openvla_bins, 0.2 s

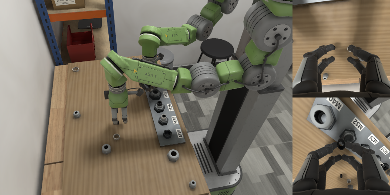R 10 -50 1078, -2 69 72, 77 47 -43, 16, tips 19 -16 146, 18 17 146, -18 7 143, -18 -6 143. L -101 72 942, -1 69 72, 8 72 -69, 35, tips 18 25 146, 18 -26 146, -18 -25 146, -18 26 146. Base. Camera 832, 1 -69 -72

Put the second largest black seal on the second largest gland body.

139 134 126 128 122 121 4 128 128 128 128 128 128 128 128 128 128 128 128 126 131 131 128 128 128 71 128 128 128 128 128 128 128 128 128 128 128 128 128 128 128
